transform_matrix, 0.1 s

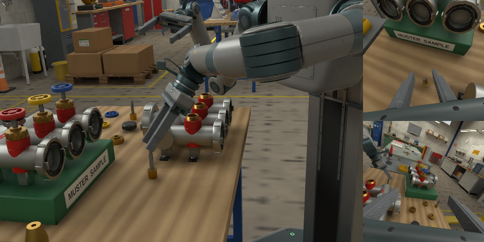R 372 -457 331, 83 50 -25, 55 -81 21, 128. L 605 -13 108, 59 -13 -80, -21 -98 0, 45. Base. Camera 950 925 513, -40 -85 -33, -89 45 -6
right matrix: 0.091 0.551 0.829 0.372 0.312 -0.807 0.502 -0.457 0.946 0.213 -0.246 0.331; gripper: 0.128
left matrix: 0.780 -0.209 0.590 0.605 -0.166 -0.978 -0.126 -0.013 0.604 0.000 -0.797 0.108; gripper: 0.045
base: 0.000 0.000 0.000

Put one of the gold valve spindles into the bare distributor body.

right matrix: 0.091 0.551 0.829 0.372 0.312 -0.806 0.502 -0.457 0.946 0.214 -0.245 0.331
left matrix: 0.780 -0.209 0.590 0.605 -0.166 -0.978 -0.126 -0.013 0.603 0.000 -0.797 0.101
